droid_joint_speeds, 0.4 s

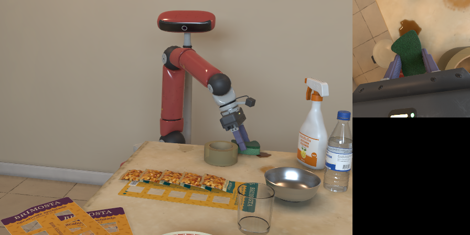R joints -5 -2 -11 107 20 56 131, 506 19 27, 36 25 -90, 57 -82 0, 47. Torso joints 195. Camera 1454 -856 463, -82 51 -26, 53 85 1

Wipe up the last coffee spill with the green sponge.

[-0.09, 0.29, 0.09, -0.31, -0.01, -0.05, 0.19, 0.59, 0.000]
